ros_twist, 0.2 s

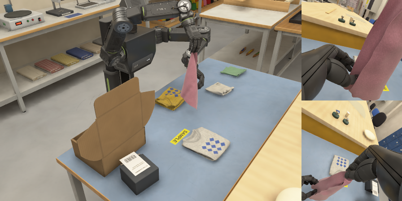R 561 -83 386, 0 0 -100, 93 -37 0, 0, tips 12 33 105, 15 43 105, 3 42 106, -10 39 102, -23 40 92. L 551 -63 177, 18 -85 -50, -98 -21 0, 15, tips 12 -25 105, 17 -53 106, 4 -53 105, -10 -54 102, -23 -55 92. Base. Camera 1186 -1118 882, -56 62 -55, 76 65 -4

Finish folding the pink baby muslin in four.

right_twist: {linear: {x: 0.000, y: 0.000, z: 0.000}, angular: {x: 0.00, y: 0.00, z: 0.00}}
right_gripper: {position: 0.000}
right_thumb: {thumb_x: 0.000, thumb_y: 0.000, thumb_z: 0.000}
right_index: {index_x: 0.000, index_y: 0.000, index_z: 0.000}
right_middle: {middle_x: 0.000, middle_y: 0.000, middle_z: 0.000}
right_ring: {ring_x: 0.000, ring_y: 0.000, ring_z: 0.000}
right_little: {little_x: 0.000, little_y: 0.000, little_z: 0.000}
left_twist: {linear: {x: -0.010, y: 0.003, z: 0.005}, angular: {x: 0.00, y: 0.00, z: -0.29}}
left_gripper: {position: 0.015}
left_thumb: {thumb_x: 0.000, thumb_y: 0.000, thumb_z: 0.000}
left_index: {index_x: 0.000, index_y: 0.000, index_z: 0.000}
left_middle: {middle_x: 0.000, middle_y: 0.000, middle_z: 0.000}
left_ring: {ring_x: 0.000, ring_y: 0.000, ring_z: 0.000}
left_little: {little_x: 0.000, little_y: 0.000, little_z: 0.000}
cmd_vel: {linear: {x: 0.000, y: 0.000}, angular: {z: 0.00}}
